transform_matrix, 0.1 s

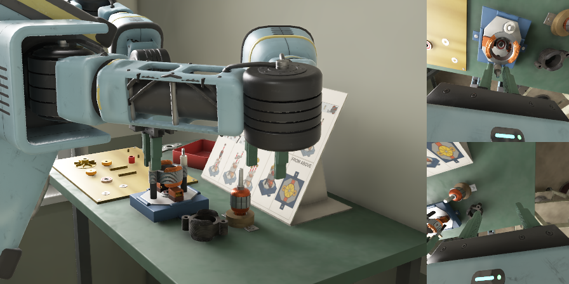R 414 -319 162, 0 0 -100, -12 -99 0, 75. L 357 -32 105, 0 0 -100, -9 -100 0, 22. Base. Camera -297 -1055 500, 60 75 -28, 78 -63 0
right matrix: 0.993 -0.115 0.000 0.414 -0.115 -0.993 0.000 -0.319 0.000 0.000 -1.000 0.162; gripper: 0.075
left matrix: 0.996 -0.093 -0.001 0.357 -0.093 -0.996 0.003 -0.032 -0.002 -0.002 -1.000 0.105; gripper: 0.022
base: 0.000 0.000 0.000

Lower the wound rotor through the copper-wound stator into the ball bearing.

right matrix: 0.993 -0.115 0.001 0.415 -0.115 -0.993 0.000 -0.319 0.001 0.000 -1.000 0.163
left matrix: 0.996 -0.094 -0.001 0.357 -0.094 -0.996 0.001 -0.032 -0.001 -0.001 -1.000 0.106; gripper: 0.029
